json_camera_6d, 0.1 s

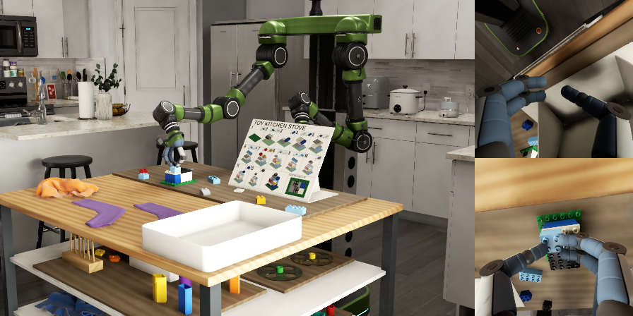R -259 36 2377, 0 99 16, -69 -12 71, 14, tips 0 -16 130, 12 15 131, -12 15 131. L 269 -5 2395, 0 98 18, 11 18 -98, 20, tips 0 19 129, 12 -18 131, -12 -18 131. Base. Camera 1410, 0 -98 -18
{"right": {"position": [-0.259, 0.036, 2.377], "rotation": [-0.724, 0.114, -0.681, -0.690, -0.118, 0.714], "gripper": 0.014, "thumb": [0.000, -0.016, 0.130], "index": [0.012, 0.015, 0.131], "middle": [-0.012, 0.015, 0.131]}, "left": {"position": [0.269, -0.005, 2.395], "rotation": [0.994, -0.016, 0.106, 0.108, 0.175, -0.979], "gripper": 0.020, "thumb": [0.000, 0.019, 0.129], "index": [0.012, -0.018, 0.131], "middle": [-0.012, -0.018, 0.131]}, "base": [0.000, 0.000, 0.000]}

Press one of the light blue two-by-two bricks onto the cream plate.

{"right": {"position": [-0.258, 0.048, 2.380], "rotation": [-0.724, 0.117, -0.680, -0.690, -0.119, 0.714], "gripper": 0.000, "thumb": [0.000, -0.007, 0.125], "index": [0.012, 0.007, 0.127], "middle": [-0.012, 0.009, 0.128]}, "left": {"position": [0.269, -0.004, 2.395], "rotation": [0.994, -0.017, 0.106, 0.108, 0.176, -0.978], "gripper": 0.020, "thumb": [0.000, 0.019, 0.129], "index": [0.012, -0.019, 0.131], "middle": [-0.012, -0.018, 0.131]}, "base": [0.000, 0.000, 0.000]}
